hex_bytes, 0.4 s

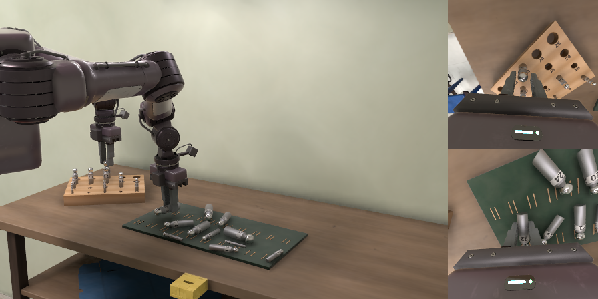R -144 541 1414, 5 100 7, 71 1 -70, 21. L -384 494 1702, 0 100 0, 74 0 -67, 30. Base. Camera 586, 0 25 97, 100 -2 0

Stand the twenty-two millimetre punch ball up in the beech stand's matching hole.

7FE7EF6E58E46A9AF8FFF76F9FD62C6B481E7BCAF4800800800
